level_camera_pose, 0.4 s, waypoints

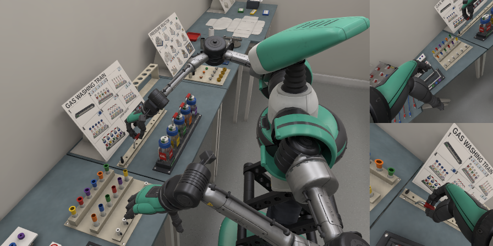R -212 792 932, -1 100 -1, -94 -1 35, 10, tips 15 32 124, 23 57 125, 6 58 125, -10 41 58, -22 41 53. L -74 610 415, 1 100 0, 86 -1 -50, 96, tips 15 12 123, 21 -106 124, 4 -106 125, -13 -107 122, -28 -104 102. Base. Camera 908, -1 62 79, 100 2 0
R447698483499600499406499535010t500500500i500500500m500500500r500500500l500500500 L482652354501600500586499450096t500500500i500500500m500500500r500500500l500500500 B500500500

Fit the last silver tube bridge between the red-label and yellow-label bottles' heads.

R467680480500600500406500535000t501507499i500497499m500497499r500499500l501499501 L482652354501600500587499450096
